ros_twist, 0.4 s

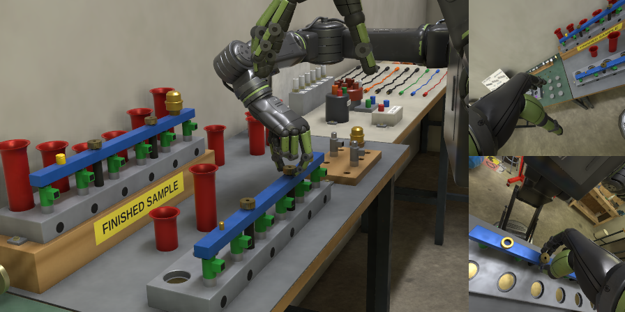R 381 -29 129, -1 0 -100, -93 37 1, 20, tips 15 28 124, 24 63 126, 6 63 126, -10 40 66, -21 39 59. L 282 384 395, 0 0 -100, -100 0 0, 96, tips 15 12 123, 21 -106 124, 4 -106 125, -13 -107 122, -28 -104 102. Base. Camera 197 1100 519, 24 -92 -30, -97 -24 -4

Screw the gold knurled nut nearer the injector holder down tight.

right_twist: {linear: {x: 0.000, y: -0.001, z: 0.000}, angular: {x: 0.01, y: 0.01, z: 0.04}}
right_gripper: {position: 0.003}
right_thumb: {thumb_x: 0.003, thumb_y: 0.035, thumb_z: -0.012}
right_index: {index_x: -0.002, index_y: -0.013, index_z: -0.006}
right_middle: {middle_x: 0.000, middle_y: -0.011, middle_z: -0.007}
right_ring: {ring_x: 0.000, ring_y: 0.000, ring_z: -0.008}
right_little: {little_x: 0.002, little_y: 0.000, little_z: -0.008}
left_twist: {linear: {x: 0.000, y: -0.001, z: 0.000}, angular: {x: 0.00, y: 0.00, z: 0.00}}
left_gripper: {position: 0.096}
left_thumb: {thumb_x: 0.000, thumb_y: 0.000, thumb_z: 0.000}
left_index: {index_x: 0.000, index_y: 0.000, index_z: 0.000}
left_middle: {middle_x: 0.000, middle_y: 0.000, middle_z: 0.000}
left_ring: {ring_x: 0.000, ring_y: 0.000, ring_z: 0.000}
left_little: {little_x: 0.000, little_y: 0.000, little_z: 0.000}
cmd_vel: {linear: {x: 0.000, y: 0.000}, angular: {z: 0.000}}
